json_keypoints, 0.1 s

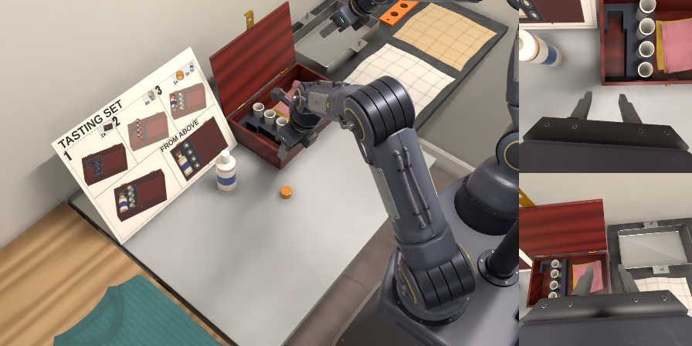R 628 -257 245, 57 0 -82, 0 -100 0, 45. L 521 41 102, 24 -2 -97, -11 -99 -1, 49. Base. Camera 23 764 1149, 39 -47 -80, -76 -64 1
{"right": {"points": [559.4, -257.3, 343.7, 628.3, -224.6, 245.5, 628.3, -289.7, 245.4]}, "left": {"points": [492.1, 43.1, 218.4, 517.2, 6.2, 101.7, 524.9, 75.1, 102.2]}, "base": [0.0, 0.0, 0.000]}

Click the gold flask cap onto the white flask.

{"right": {"points": [559.5, -257.1, 343.6, 628.5, -224.5, 245.5, 628.4, -289.6, 245.3]}, "left": {"points": [443.0, 86.0, 201.7, 490.2, 47.3, 92.8, 496.6, 116.2, 93.1]}, "base": [-0.1, -0.1, 0.000]}
